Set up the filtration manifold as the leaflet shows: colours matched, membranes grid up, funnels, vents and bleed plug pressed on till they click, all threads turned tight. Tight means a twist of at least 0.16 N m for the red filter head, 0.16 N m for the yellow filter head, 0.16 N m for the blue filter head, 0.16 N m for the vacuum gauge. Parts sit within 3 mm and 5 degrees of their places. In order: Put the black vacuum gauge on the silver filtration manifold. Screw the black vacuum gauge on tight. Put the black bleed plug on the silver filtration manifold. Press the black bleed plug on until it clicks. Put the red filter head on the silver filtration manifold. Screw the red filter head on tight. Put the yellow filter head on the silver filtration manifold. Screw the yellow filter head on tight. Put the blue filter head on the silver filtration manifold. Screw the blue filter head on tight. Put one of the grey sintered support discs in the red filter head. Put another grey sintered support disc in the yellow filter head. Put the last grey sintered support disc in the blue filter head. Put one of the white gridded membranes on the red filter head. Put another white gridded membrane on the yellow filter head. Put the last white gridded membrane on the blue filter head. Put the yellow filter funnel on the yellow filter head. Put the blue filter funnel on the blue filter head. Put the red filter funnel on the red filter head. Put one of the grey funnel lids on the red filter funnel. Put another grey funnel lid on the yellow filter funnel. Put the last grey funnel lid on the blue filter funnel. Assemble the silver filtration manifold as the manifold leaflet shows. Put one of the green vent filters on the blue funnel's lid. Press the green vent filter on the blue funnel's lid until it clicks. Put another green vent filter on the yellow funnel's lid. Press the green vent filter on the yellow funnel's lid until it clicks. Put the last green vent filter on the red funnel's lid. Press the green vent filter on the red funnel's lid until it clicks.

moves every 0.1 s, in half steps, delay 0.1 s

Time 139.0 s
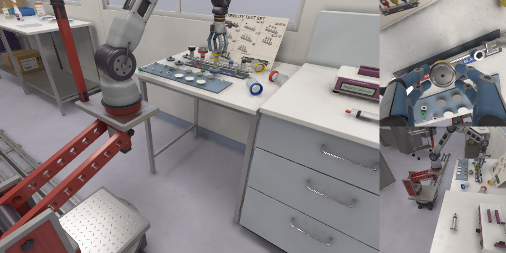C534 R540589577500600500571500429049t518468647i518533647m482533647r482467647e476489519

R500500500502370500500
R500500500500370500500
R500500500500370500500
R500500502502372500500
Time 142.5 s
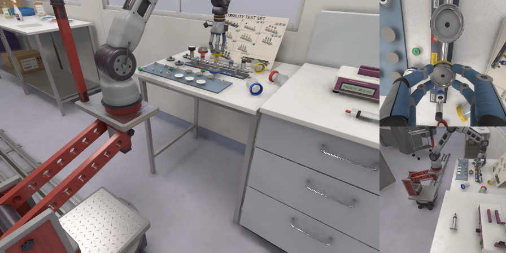C534 R540589577500600500568500573034t519476647i518526647m482526647r482475647e476489519

R498500502498630500500
R500500502498628500500
R500500502500628502500
R500500502500630502500
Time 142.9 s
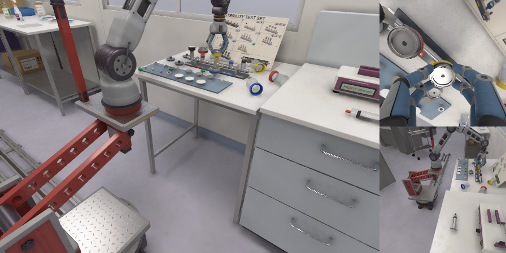C534 R540589577501600499600499493034t519476647i518526647m482526647r482475647e476489519

R500500502500630500500
R500500502498630500500
R500500502500628502500
R500500502500628502500
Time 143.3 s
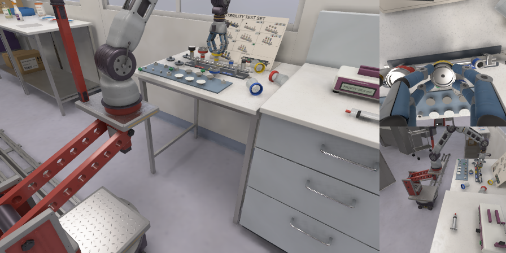C534 R540589577500600500557500418034t519476647i518526647m482526647r482475647e476489519

R500500500500630500500
R500500500498630500500m500478492
R500500500500630500500
R500500500500602502500
